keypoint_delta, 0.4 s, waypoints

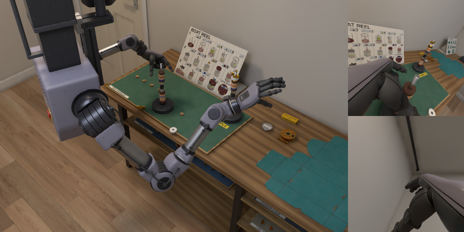R 361 874 1125, 98 18 8, 19 -98 -1, 96, tips 15 -12 123, 26 105 124, 5 106 125, -16 106 122, -40 102 103. L -82 1125 1639, 29 65 -70, -85 -16 -50, 71, tips 15 12 123, 26 -105 125, 5 -43 74, -11 -40 66, -27 -37 60. Base. Camera 1369, -1 66 75, 100 1 0

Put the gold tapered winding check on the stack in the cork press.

Ri500500500r500500500 L487495528513502509485497492t500489501i499514501m500500500r500500500l500500500 B500500500
